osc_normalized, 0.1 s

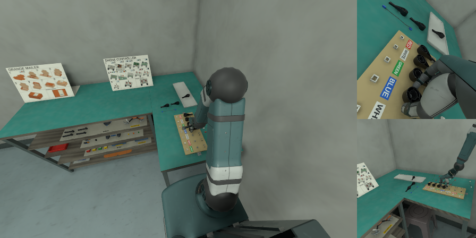R 504 -68 30, -2 2 -100, 98 -21 -2, 20, tips 15 23 125, 15 71 126, 7 43 73. Base. Head -14 49. Camera 16 154 746, 64 -16 -75, -25 -97 0

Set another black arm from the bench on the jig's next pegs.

[0.000, 0.000, 0.050, 0.000, 0.000, 0.000, 0.58, 0.000, 0.000, 0.000, 0.000, 0.000, 0.000, 0.000, 0.000, 0.000, 0.000, 0.000, 0.000, 0.000, 0.000]
